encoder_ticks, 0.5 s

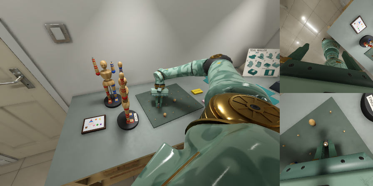R joints 94 78 -116 87 -95 89 -161, 349 -469 32, -29 30 -91, 70 71 1, 14. L joints 144 43 -110 108 162 -114 97, 418 200 380, 0 0 -100, 0 -100 0, 110. Torso joints 310. Base. Head -46 42. Camera 135 -60 552, 52 -53 -67, -72 -70 0
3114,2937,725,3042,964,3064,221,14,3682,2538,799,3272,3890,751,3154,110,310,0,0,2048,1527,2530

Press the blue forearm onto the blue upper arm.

3167,2954,754,3069,933,3144,255,0,3681,2539,799,3272,3890,751,3154,110,310,0,0,2048,1527,2530
